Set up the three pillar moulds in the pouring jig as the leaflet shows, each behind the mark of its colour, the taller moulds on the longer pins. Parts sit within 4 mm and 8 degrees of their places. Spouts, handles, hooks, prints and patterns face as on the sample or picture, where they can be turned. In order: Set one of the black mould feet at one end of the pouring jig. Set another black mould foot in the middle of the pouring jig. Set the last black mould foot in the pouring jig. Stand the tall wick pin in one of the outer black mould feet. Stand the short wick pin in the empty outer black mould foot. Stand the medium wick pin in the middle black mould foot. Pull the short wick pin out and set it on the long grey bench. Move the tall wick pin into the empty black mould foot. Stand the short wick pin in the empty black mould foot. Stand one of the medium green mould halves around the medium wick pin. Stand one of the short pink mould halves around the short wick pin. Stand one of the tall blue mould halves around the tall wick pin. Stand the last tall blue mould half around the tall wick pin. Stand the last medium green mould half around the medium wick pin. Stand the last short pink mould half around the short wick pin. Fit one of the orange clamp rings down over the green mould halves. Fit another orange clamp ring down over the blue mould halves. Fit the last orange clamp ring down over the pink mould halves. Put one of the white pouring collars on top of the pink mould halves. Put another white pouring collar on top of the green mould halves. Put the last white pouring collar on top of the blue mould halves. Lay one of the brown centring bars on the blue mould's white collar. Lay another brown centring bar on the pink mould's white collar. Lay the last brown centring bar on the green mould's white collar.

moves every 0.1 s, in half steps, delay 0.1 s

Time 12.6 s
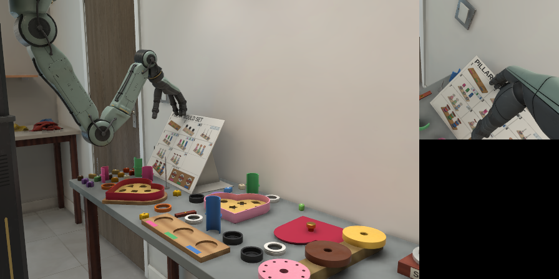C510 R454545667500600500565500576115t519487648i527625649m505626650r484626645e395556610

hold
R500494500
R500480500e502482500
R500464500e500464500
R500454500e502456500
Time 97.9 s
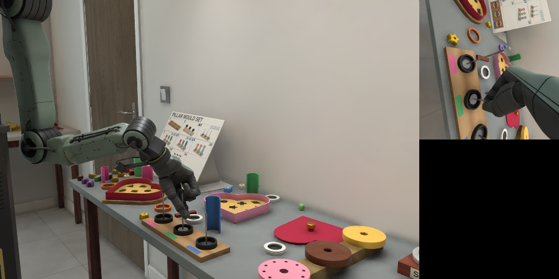C510 R482597508536589471536516592000t519546649i523561650m508553585r487549576e377552529

R500504500
hold
R500500500
hold
Rt500505499
Rt500502500i500499500
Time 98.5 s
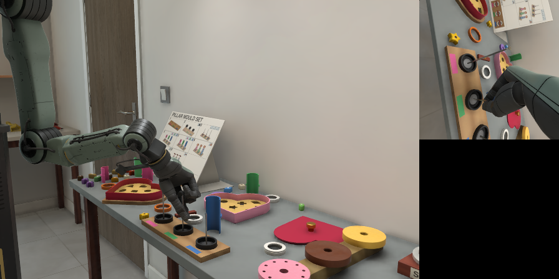C510 R483598508536589470536516592000t519546649i523561650m508553585r487549576e377552529

Rt500499500i500501500
hold
Ri500501500
Rt500498500i499502501m500500501
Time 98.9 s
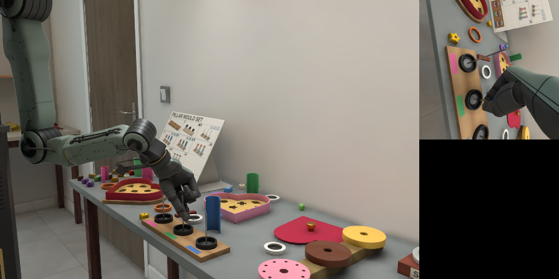C510 R483598508536589470536516592000t519545649i522562650m508553585r487549576e377552529

Rt500496500i499507501m500500502r500500502
Rt500493500i499509500m500500503r500500503
Rt501492500i499510500m500500503r500500503
Rt500495499r500500502
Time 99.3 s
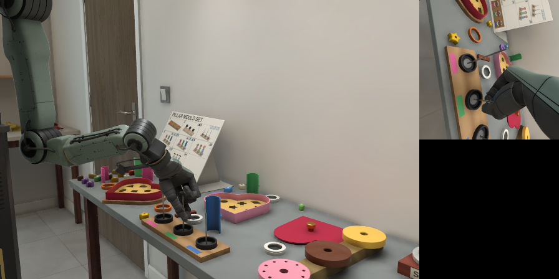C510 R483598508536589470536516592002t519540649i522569651m508553587r487549578e377552529

Rt500499500
Rt500502500i500501500m500500501r500500501
Rt500502500
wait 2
R502482500
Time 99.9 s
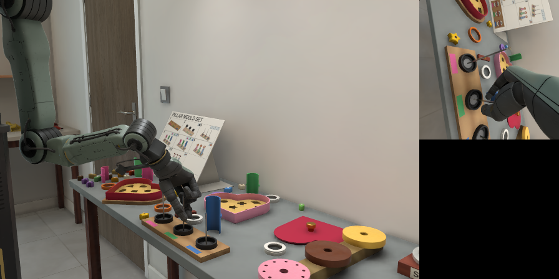C510 R483598508536589470536516592006t519538649i521574651m508553589r487549580e377552529

R504466499502502500500
R515462497505508505500
R526466493510514512500
R539470490517518518500
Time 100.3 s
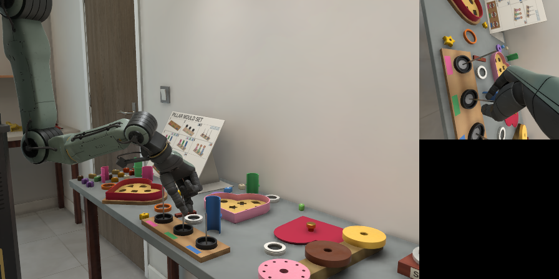C510 R484592508534590471539515591006t519538649i521574651m508553590r487549580e380552528

R546476487520522521500
R549478482520524521500
R547478479522522521500
R539478471523522519500
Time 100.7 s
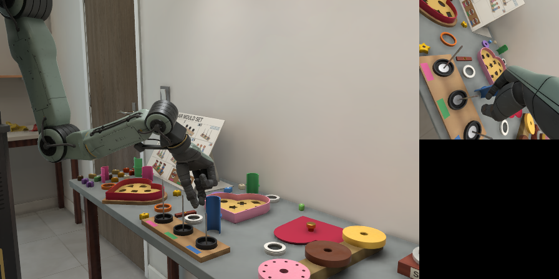C510 R493587506516597480551510585006t519538649i521574651m508553590r487549580e396549521

R531478461523522517500
R518478455523522517500
R506478450525520516500
R499482449526520514500
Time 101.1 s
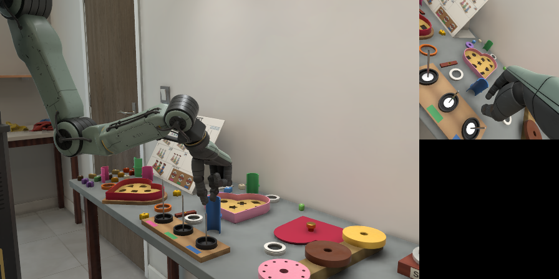C510 R499582499498600496564504577006t519538649i521574651m508553590r487549580e410543512

R494484450524520513500
R493492458522516513500
R495500466518514510500
R498512479511510504500
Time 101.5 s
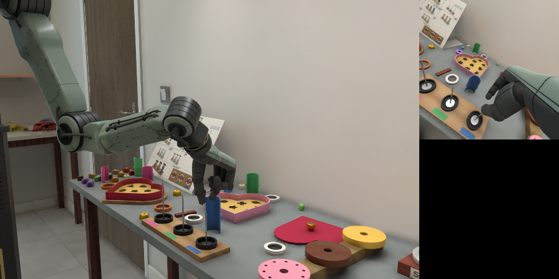C510 R498579489488598516574498567006t519538649i521574651m508553590r487549580e415538503

R498520491506506501500
R498516498
hold
hold
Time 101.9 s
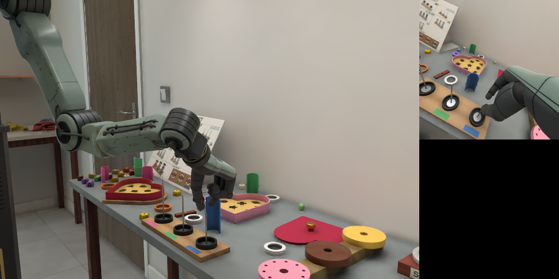C510 R497582486487596523578496563006t519538649i521574651m508553590r487549580e415537500

hold
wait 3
R498498502
hold
hold
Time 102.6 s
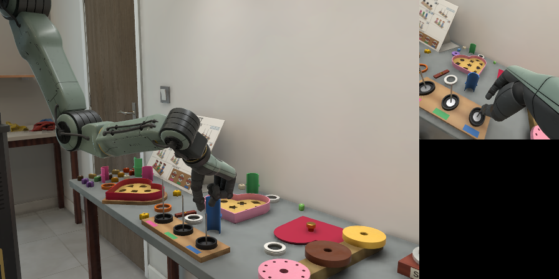C510 R497582486487597523578496563006t519538649i521574651m508553590r487549580e415537500

hold
R502520500
R502542500
R500556500502498502500
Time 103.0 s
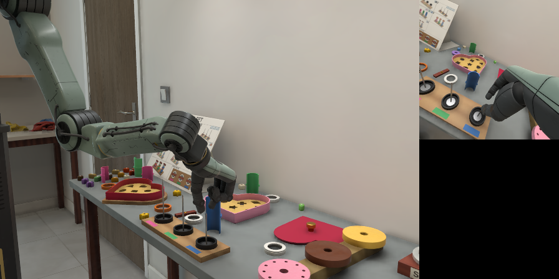C510 R497585486487596523578496563006t519538649i521574651m508553590r487549580e415537500

R500560500
R500550500
R500534500
R500514500
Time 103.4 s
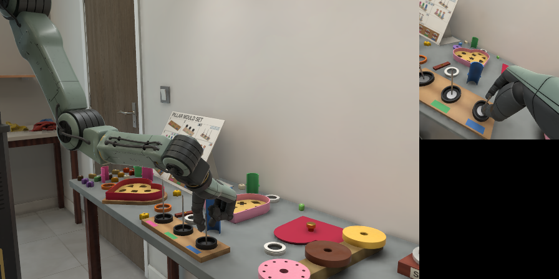C510 R498597486485596524577496563006t519538649i521574651m508553590r487549580e416537500

R500504500
hold
hold
Rt500502500i500497500
Rt500505500i500494500
